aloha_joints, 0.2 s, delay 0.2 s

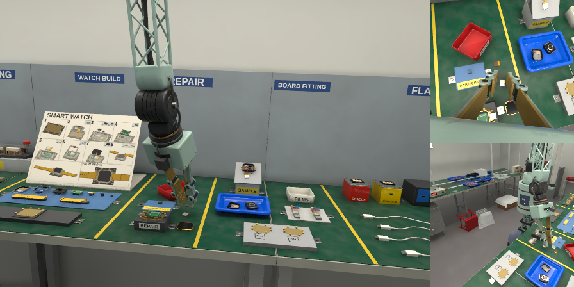R joints -32 47 128 -45 -22 8, 582 457 53, 15 41 -90, 94 -34 0, 27. Torso joints 234. Base. Camera 749 -427 432, -9 97 -22, 99 10 4
[-0.566, 0.821, 2.231, -0.781, -0.386, 0.137, 0.15, 0.234, 0.000, 0.000, 0.000]

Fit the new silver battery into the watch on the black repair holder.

[-0.536, 0.827, 2.222, -0.929, -0.394, 0.163, 0.15, 0.234, 0.000, 0.000, 0.000]
